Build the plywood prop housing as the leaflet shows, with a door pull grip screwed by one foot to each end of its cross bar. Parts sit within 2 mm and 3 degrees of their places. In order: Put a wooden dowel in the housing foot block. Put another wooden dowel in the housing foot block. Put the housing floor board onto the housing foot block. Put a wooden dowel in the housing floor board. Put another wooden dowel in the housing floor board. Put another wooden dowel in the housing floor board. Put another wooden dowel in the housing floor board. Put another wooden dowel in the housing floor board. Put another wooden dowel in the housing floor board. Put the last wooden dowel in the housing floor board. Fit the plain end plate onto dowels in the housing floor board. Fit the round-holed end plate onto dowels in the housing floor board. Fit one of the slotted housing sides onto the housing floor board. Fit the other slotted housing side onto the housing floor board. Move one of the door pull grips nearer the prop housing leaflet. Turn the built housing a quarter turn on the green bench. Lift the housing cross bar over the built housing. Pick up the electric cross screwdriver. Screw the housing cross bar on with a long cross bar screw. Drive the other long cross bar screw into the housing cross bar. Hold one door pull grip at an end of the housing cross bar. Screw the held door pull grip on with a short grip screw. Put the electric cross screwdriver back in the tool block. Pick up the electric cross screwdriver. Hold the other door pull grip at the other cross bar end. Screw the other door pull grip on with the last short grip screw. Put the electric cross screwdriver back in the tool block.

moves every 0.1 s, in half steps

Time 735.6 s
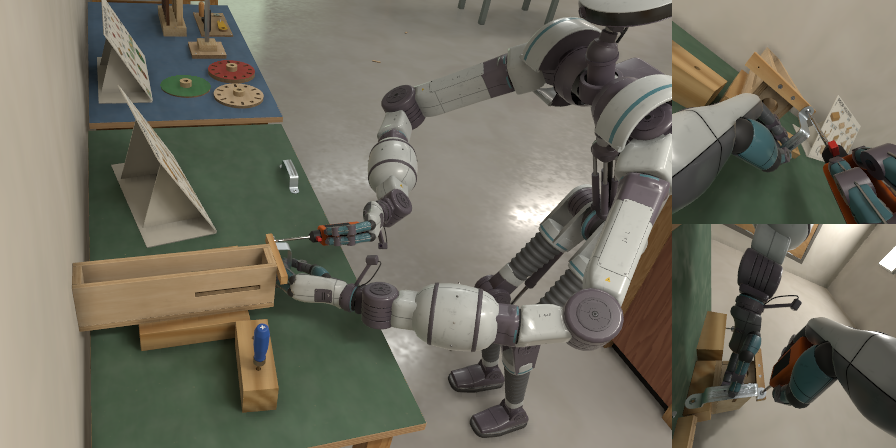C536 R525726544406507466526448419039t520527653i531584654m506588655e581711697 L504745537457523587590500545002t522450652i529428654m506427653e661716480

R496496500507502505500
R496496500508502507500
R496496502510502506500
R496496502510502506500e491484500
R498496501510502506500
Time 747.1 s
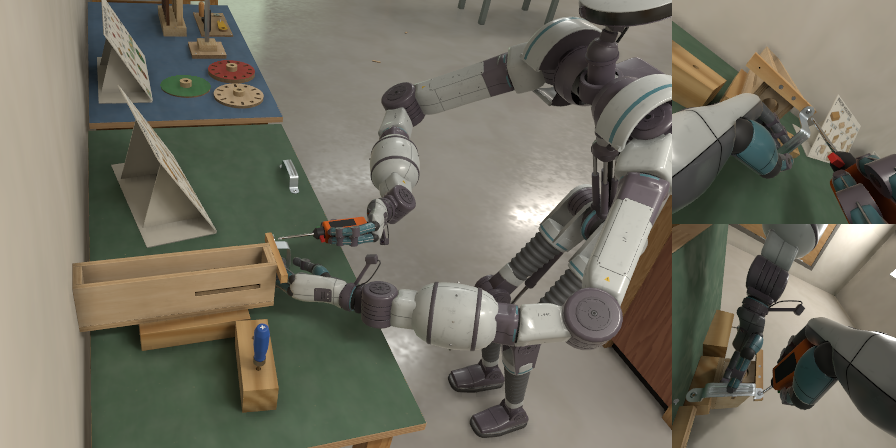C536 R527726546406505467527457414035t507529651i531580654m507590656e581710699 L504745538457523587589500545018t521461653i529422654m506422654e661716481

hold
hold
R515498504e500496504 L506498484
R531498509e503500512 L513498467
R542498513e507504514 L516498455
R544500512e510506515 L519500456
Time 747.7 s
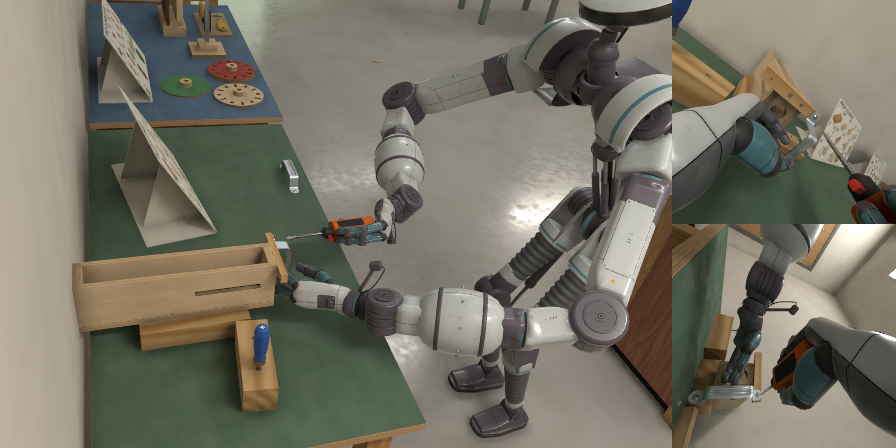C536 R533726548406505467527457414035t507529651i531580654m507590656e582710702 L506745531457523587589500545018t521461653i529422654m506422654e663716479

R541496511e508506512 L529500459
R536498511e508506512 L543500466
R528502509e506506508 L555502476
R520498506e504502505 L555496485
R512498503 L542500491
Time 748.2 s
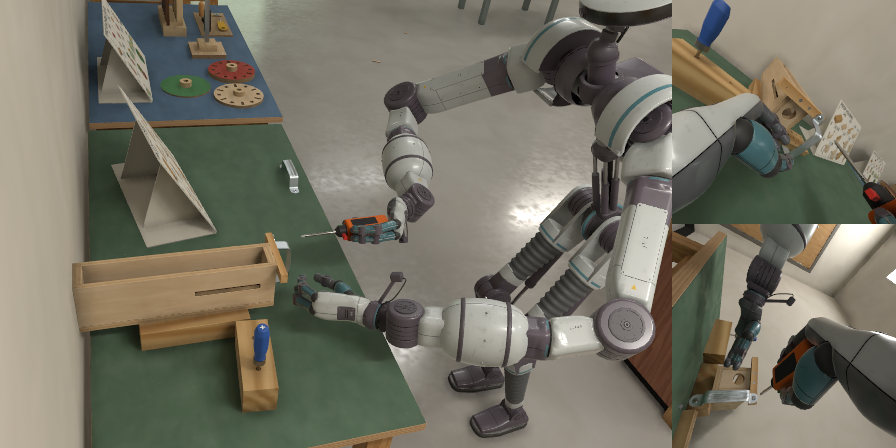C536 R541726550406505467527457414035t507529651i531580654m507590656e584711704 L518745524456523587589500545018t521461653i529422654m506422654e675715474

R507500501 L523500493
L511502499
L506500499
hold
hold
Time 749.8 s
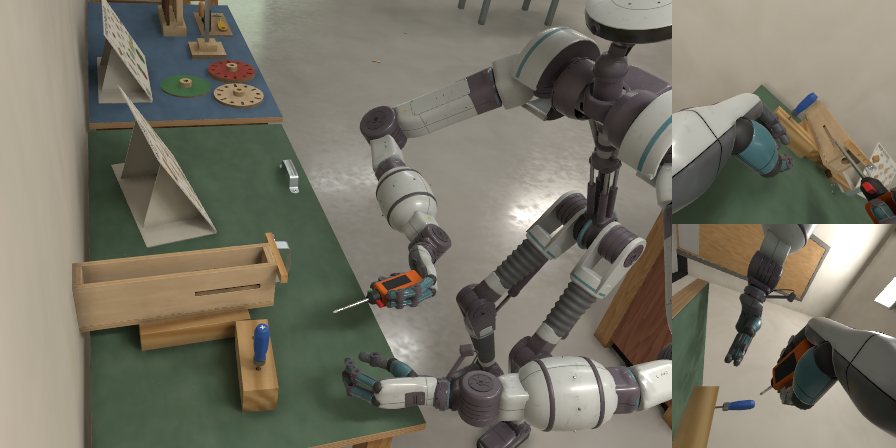C536 R559726492417505445548457424035t507529651i531580654m507590656e562712653 L545746461436523573575499566018t521461653i529422654m506422654e711715453

B512516538
R498498505500500500500 B506508520
hold
hold
hold
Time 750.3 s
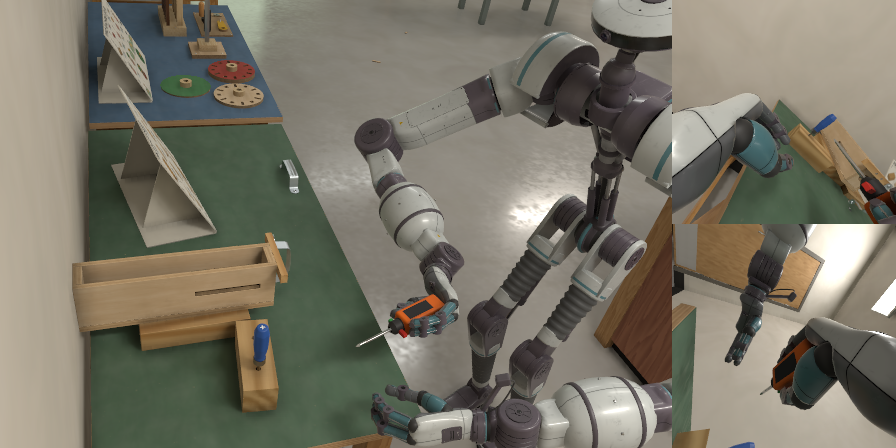C536 R567726477421505439553457427035t507529651i531580654m507590656e558712637 L555745446431523569570500571018t521461653i529422654m506422654e721715449

hold
hold
hold
hold
hold
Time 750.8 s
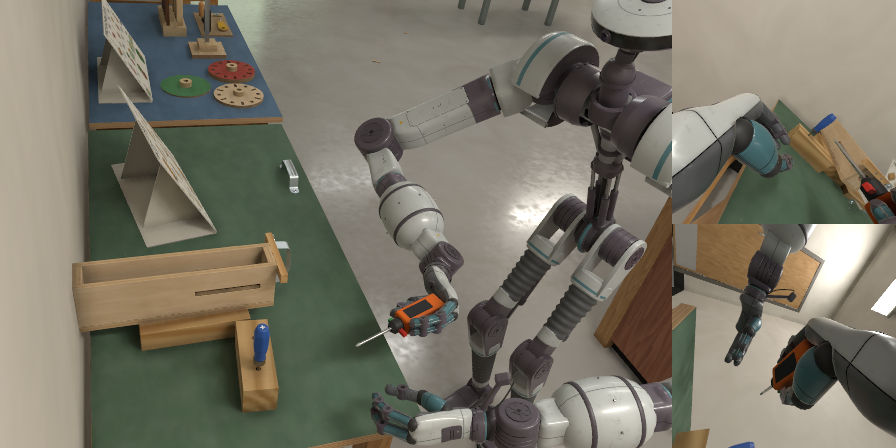C536 R567726477421505439554457427035t507529651i531580654m507590656e558712638 L555745445431523569570499571018t521461653i529422654m506422654e721715449

Ri499491498m500491497
hold
R499498498499502498500
R493496499498506492500
R484494499496512487500
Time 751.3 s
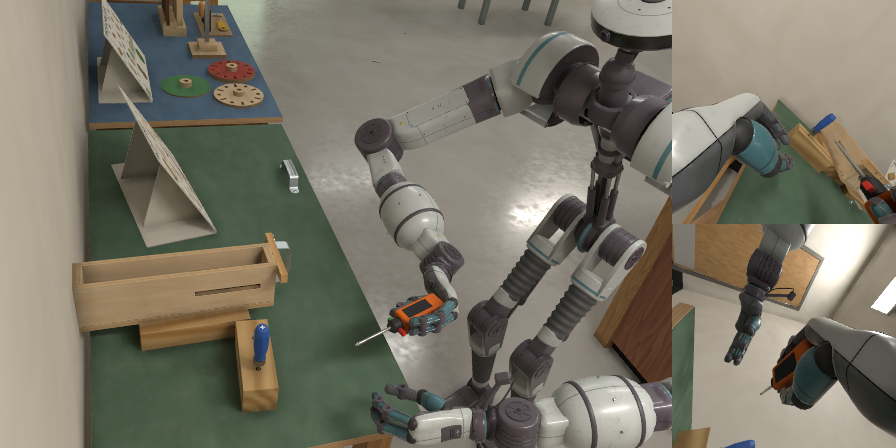C536 R566726477420506440551455427036t507529651i532580654m507590656e558712637 L555745446431523569570499571018t521461653i529422654m506422654e721715449

R475490499492518479500
R470490497491524476500
R467488496491526473500
R465488497491526473500e513518472
R462486498491526471500e513516472
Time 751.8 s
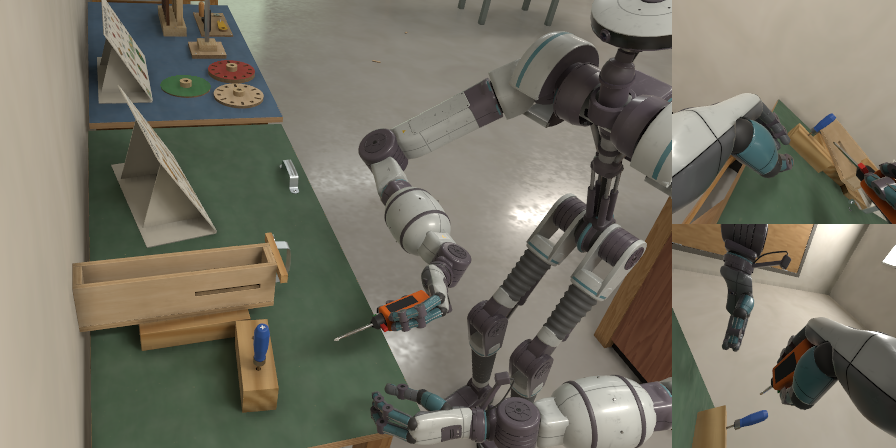C536 R558724477413521456526442423036t507529651i532580654m507590656e562718632 L555745446431523569570499571018t521461653i529422654m506422654e721715449

R459486498489526472500e514516469
R457486498490526474500
R454486497491526473500
R453484498491526471500
R450482497489526472500
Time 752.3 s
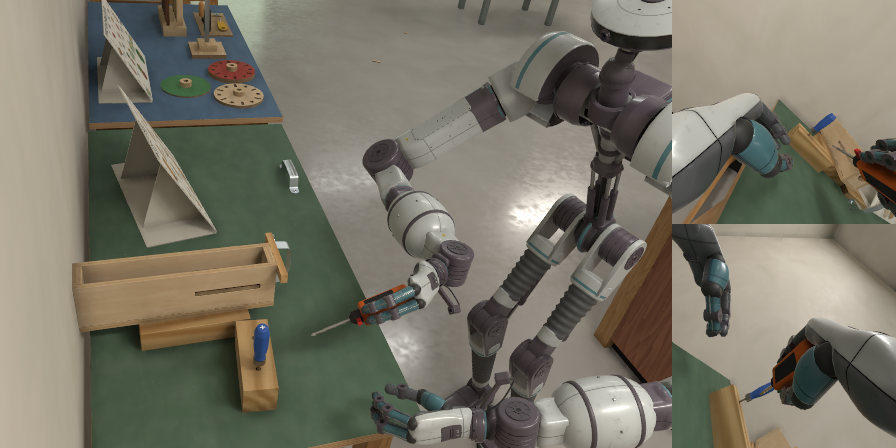C536 R547722477412538471496433426036t507529651i532580654m507590656e566722624 L555745446431523569570499571018t521461653i529422654m506422654e721715449

R446482499490526474500e508504461
R444480498491526473500e504498458
R441478497491526473500e506498457
R441480497491526471500e508498456
R442480499489526472500e505494455
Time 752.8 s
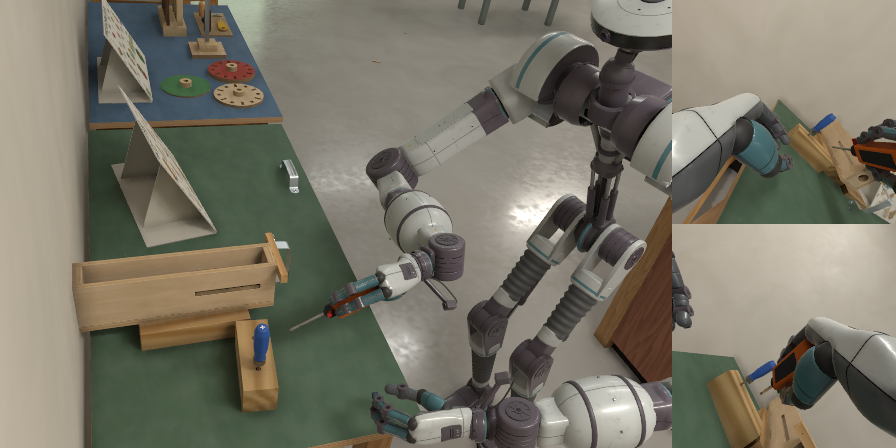C536 R531718477420559488460433437036t508529651i532580654m507590656e568722614 L555745446431523569570500571018t521461653i529422654m506422654e721715449

R440476500490526474500
R437476499491526473500
R435474498491526473500
R436474500489526472500
R437474499490526474500e498476450
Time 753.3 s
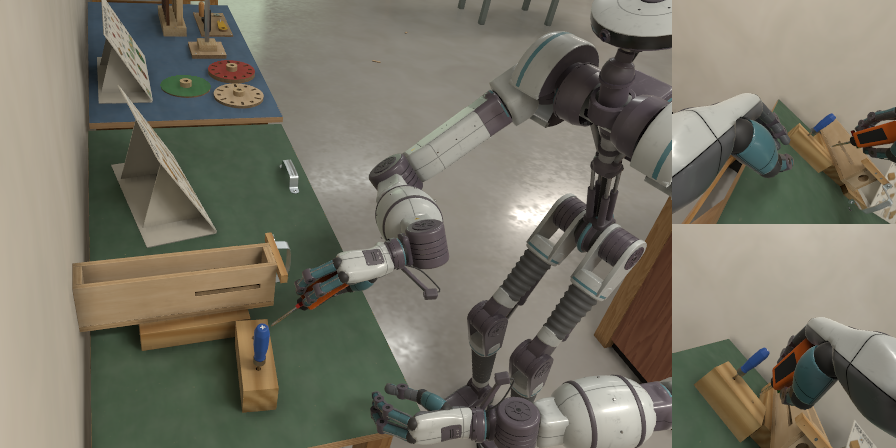C536 R517714477434575498434441453036t508529651i532580654m507590656e569719602 L555745446431523569570500571018t521461653i529422654m506422654e721715449

R437474499490526474500e495470449
R437474499490526474500e496466446
R438476501491526473500
R441476502491526473500
R447478501490526474500
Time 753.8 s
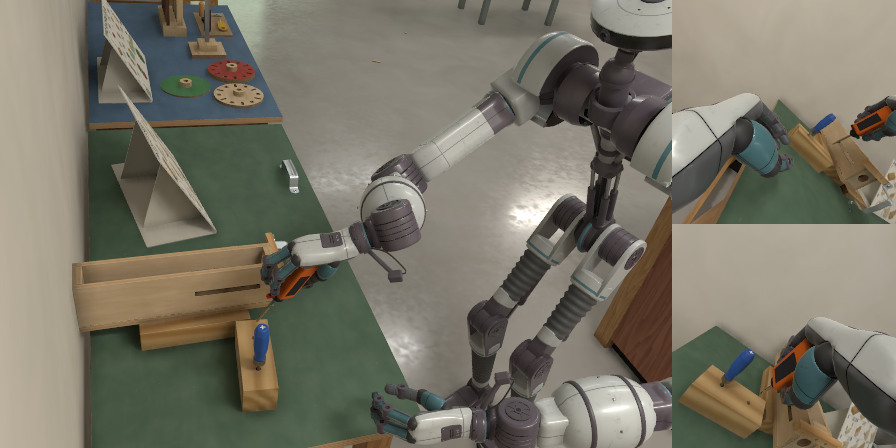C536 R500709478457590505411459478036t507529651i532580654m507590656e568711588 L555745446431523569570500571018t521461653i529422654m506422654e721715449

R452482501490524474500
R454486502490524474500
R458492500490526474500
R465498501490526474500
R472502502491524476500
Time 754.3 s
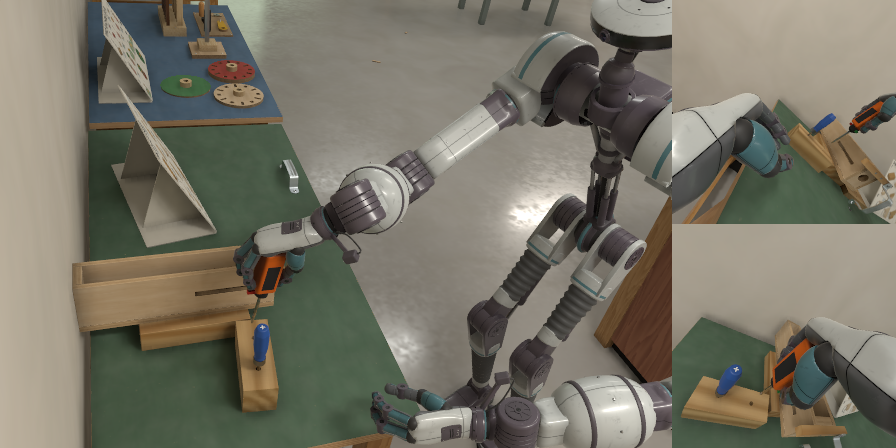C536 R490708478482598503402482502036t507529651i532580654m507590656e569700575 L555745446431523569570499571018t521461653i529422654m506422654e721715449

R483508502492520479500
R489510501495514485500
R496508500497510490500
R498502501498506496500
R500500500499504498500
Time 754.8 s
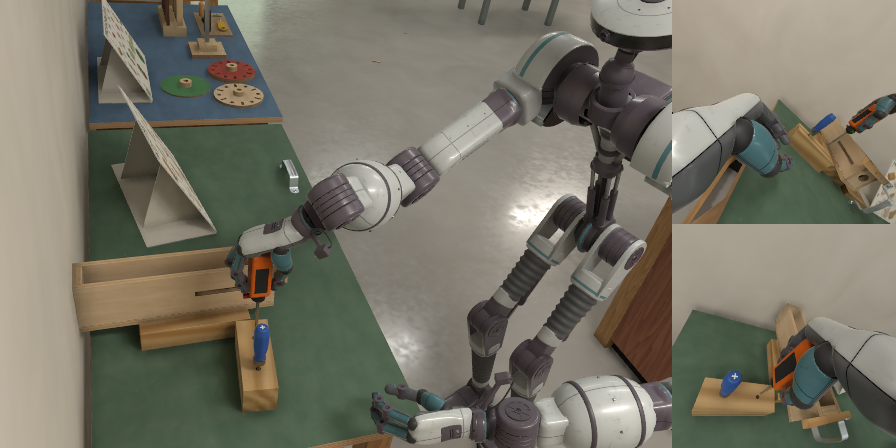C536 R488710478495600500401495515036t507529651i532580654m507590656e569695570 L555745446431523569570499571018t521461653i529422654m506422654e721715449

hold
hold
hold
hold
R501512502501500502500
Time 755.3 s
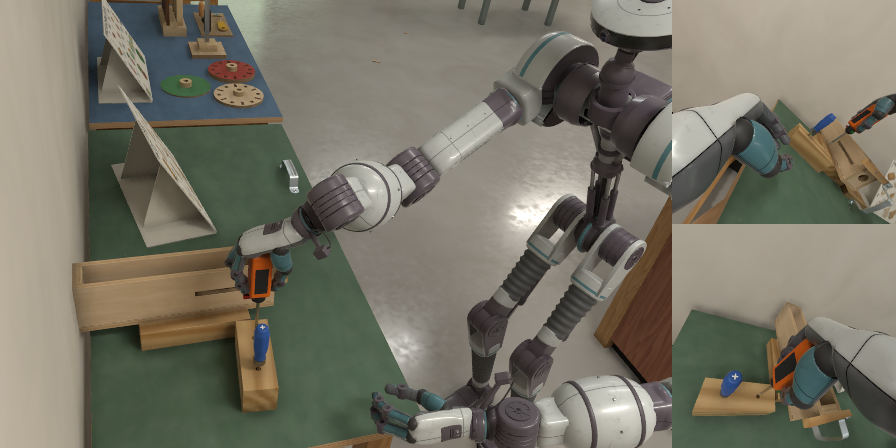C536 R488711478496600500401496516036t507529651i532580654m507590656e570695570 L555745446431523569570499571018t521461653i529422654m506422654e721715449

R502524504502502504500
R502528504
R501516502501500502500
R500508500
R503504501
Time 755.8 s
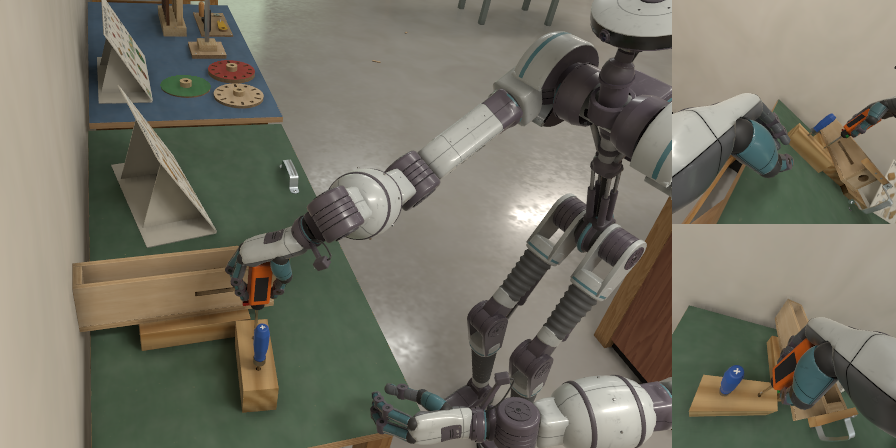C536 R488716478494600501402494516036t507529651i532580654m507590656e571698571 L555745446431523569570499571018t521461653i529422654m506422654e721715449

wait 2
R500498500
hold
R500498500
R500502500
R500504500
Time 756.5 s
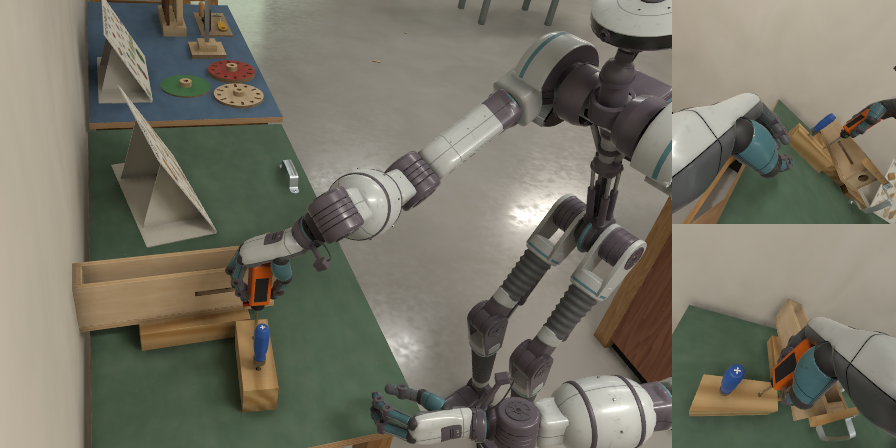C536 R488717478494600501402494516036t507529651i532580654m507590656e571698571 L555745446431523569570500571018t521461653i529422654m506422654e721715449

R500508500
R500506500e496500506
R500508500
R500506500
R501508502
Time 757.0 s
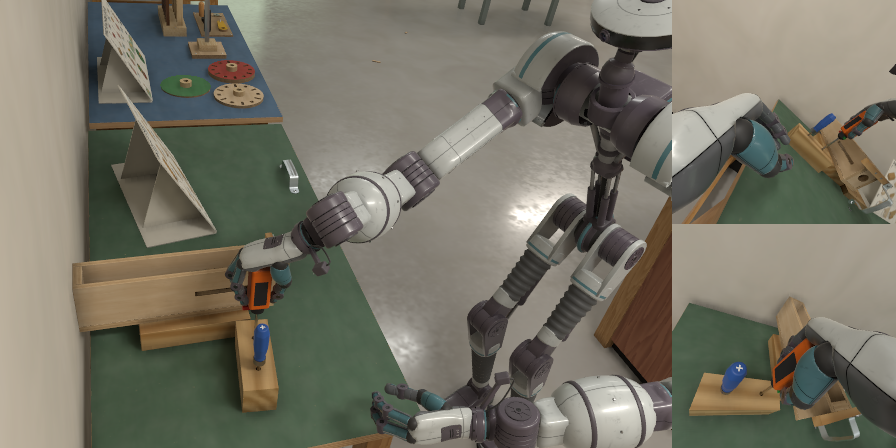C536 R488719478494600501402494516036t507529651i532580654m507590656e571699571 L555745446431523569570499571018t521461653i529422654m506422654e721715448

R501506502
hold
R500500500
hold
hold
R500510500
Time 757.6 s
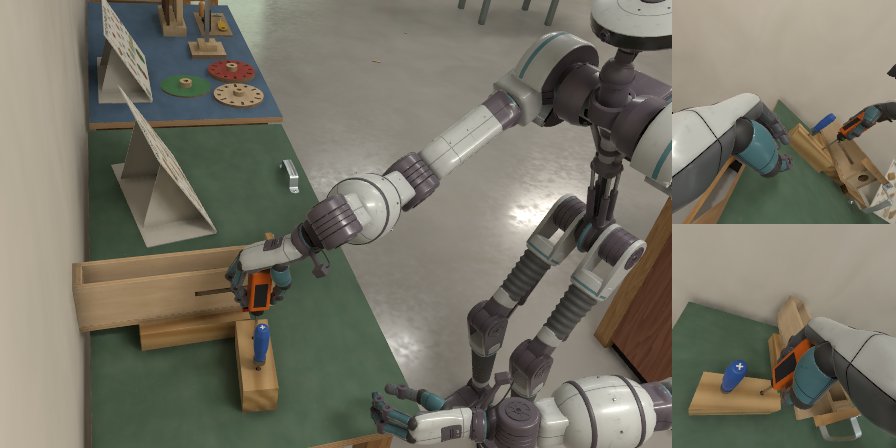C536 R488721478494600501402494516036t507529651i532580654m507590656e571700572 L555745446431523569570500571018t521461653i529422654m506422654e721715448

R500526500
R502540499
R500554500
R498568501t516518498i498491497m499489497
R497564499
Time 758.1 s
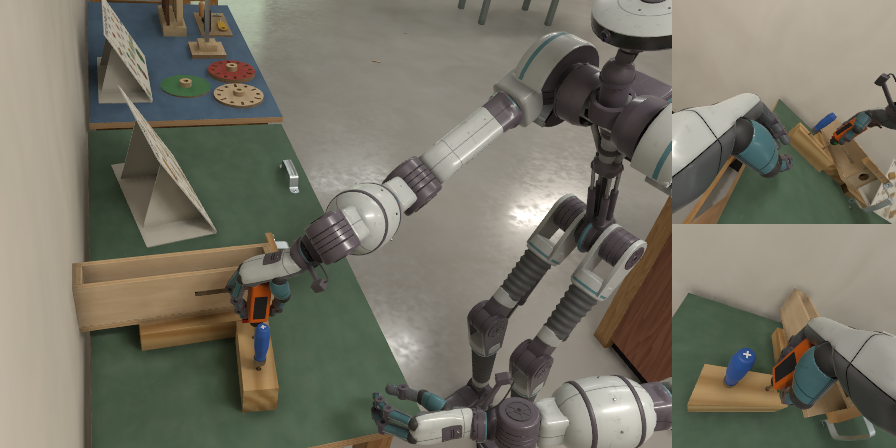C536 R488731479494600502402494516036t510529652i531581655m506590655e573703572 L555746446431523569570499571018t521461653i529422654m506422654e721716449

R499520498
R504506500t508519497m501491498
R504508500t503519496i499487497m501493498
R501508497
Rt500519496i499486496m501492497
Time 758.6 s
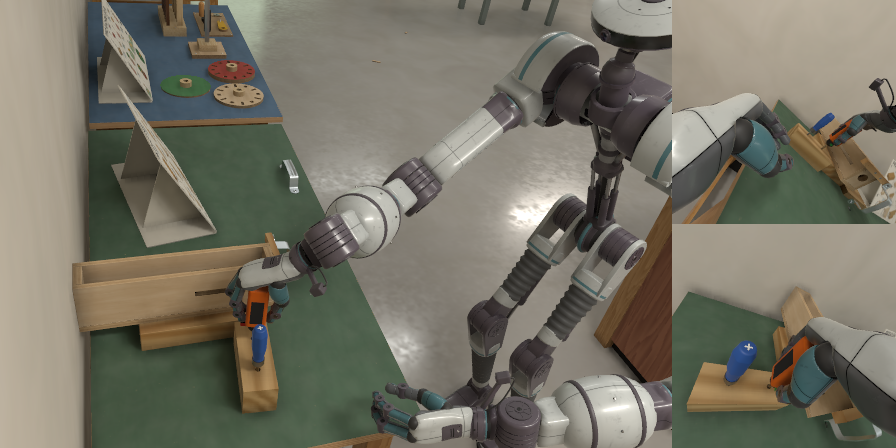C536 R488732478494600501402494517037t514529652i531583655m505589656e573704572 L555745446431523569570500571018t521461653i529422654m506422654e721715449

hold
Rt500518496
hold
hold
hold
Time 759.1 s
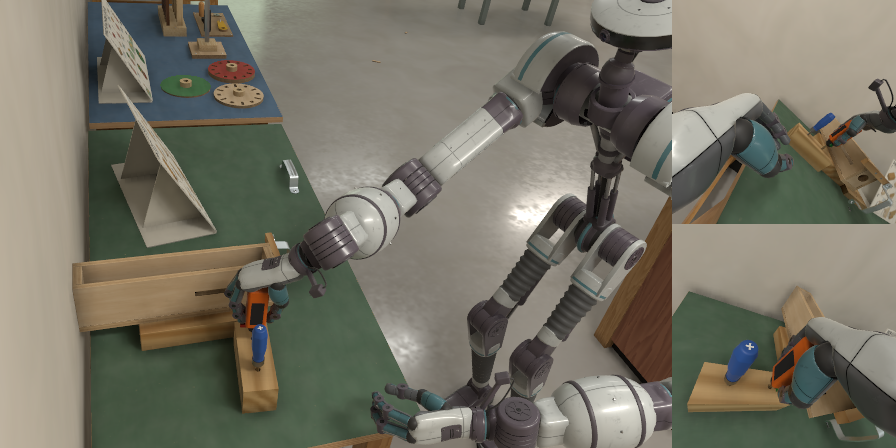C536 R487733478494600501402494516036t512529652i531583655m505590656e573704573 L555745446431523569570500571018t521461653i529422654m506422654e721715448

R503502501t501509499i500494499m501495499
Rt501500500i500501500m500499500
Rt501499500m500501500
R502502499
Rt500499500i499500500
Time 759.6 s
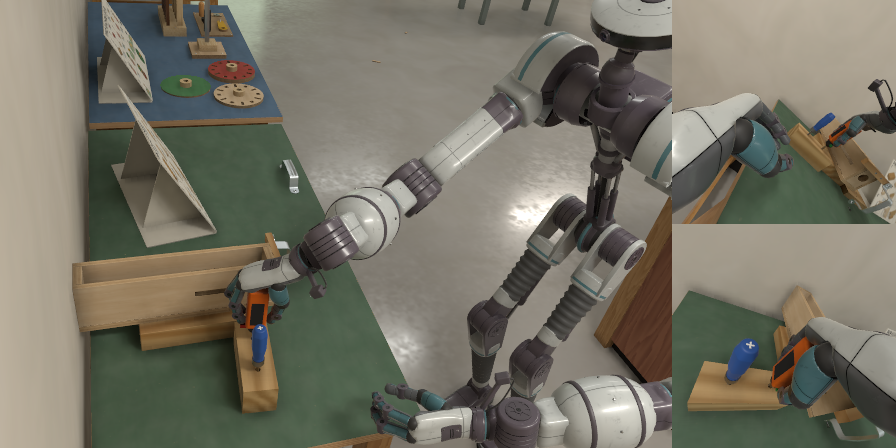C536 R488733478494600501402494516040t512528652i531585655m505592656e573705573 L555745446431523569570500571018t521461653i529422654m506422654e721715448

Rt500499500i500501500m500501500
Rt500495500i500505500m500504499
Rt505492500i500511499m501507498
Rt507490501i499514500m501508499
Rt507494501i499509500m501504500
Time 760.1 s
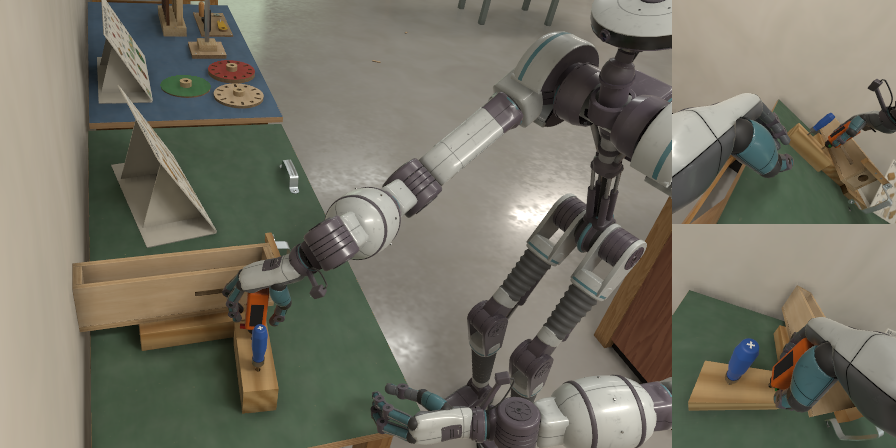C536 R488733478494600501402494516059t517519653i530598655m506599655e573704572 L555745446431523569570500571018t521461653i529422654m506422654e721715449

Rt505497501i500503500
Ri500499500m500499500
R500498500499494498500t502500500
R501496502500482496500
R500496504500474496500m500499500
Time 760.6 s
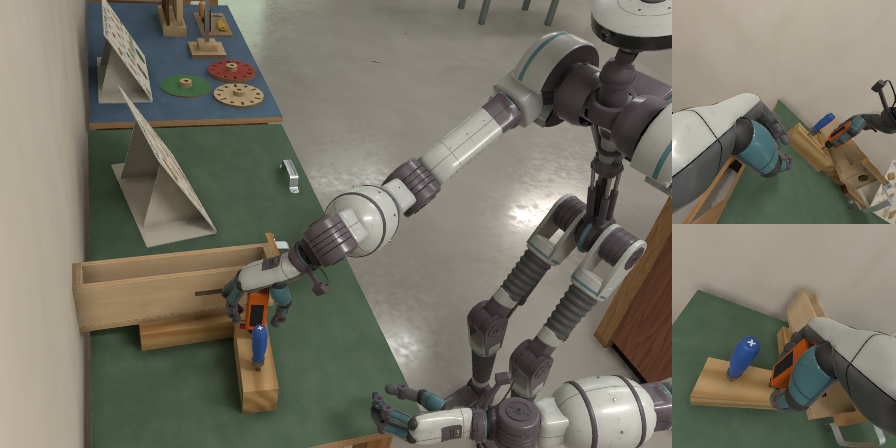C536 R488732478496600501400496508060t521518653i530598655m506599655e573705574 L555745446431523569570500571018t521461653i529422654m506422654e721715448

R500496504500472496500
R500496504499472494500
R501494502499474494500
R501496502500480496500
hold
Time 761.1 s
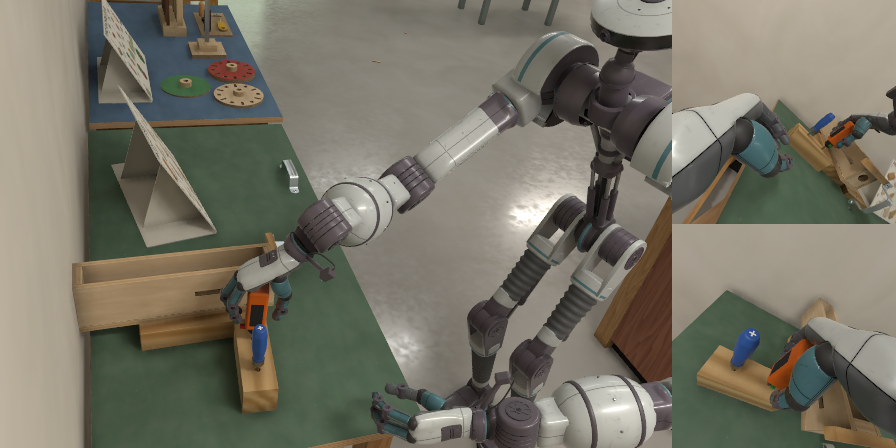C536 R488731479499600501401499488060t521518653i530598655m506598655e570707580 L555745446431523569570500571018t521461653i529422654m506422654e721715448

R500500500499498498500
hold
hold
R499504498500504500500
R499508498503508501500
